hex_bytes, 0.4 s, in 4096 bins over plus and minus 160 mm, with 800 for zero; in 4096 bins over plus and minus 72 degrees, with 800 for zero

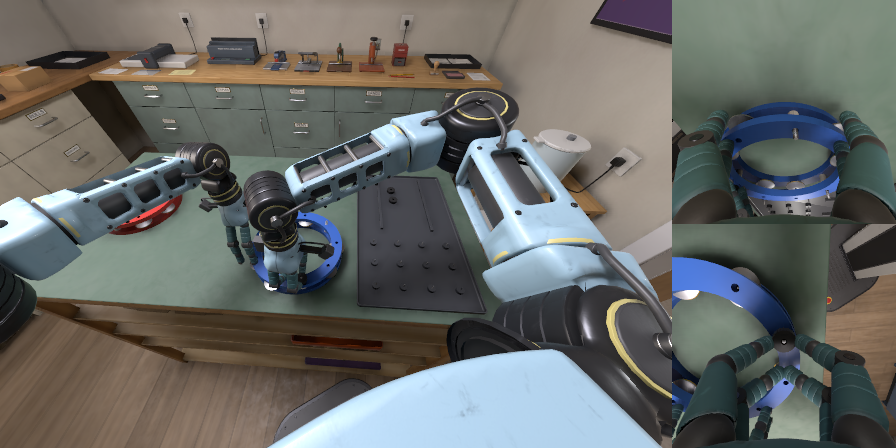R -95 441 235, -1 100 1, -15 1 -99, 18, tips 17 -17 131, 19 18 131, -19 6 127, -19 -6 127. L -195 450 346, 21 98 -4, 20 0 98, 112, tips 19 66 131, 19 -66 131, -19 -66 131, -19 66 131. Base. Head -26 49. Camera 497, 0 76 66, 100 0 0

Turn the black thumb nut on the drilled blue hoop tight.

8028078007FA808807AEB80975F80980088C8128008D683480072A834800800800800800800000800800800800800800800800800800800800800800800800800
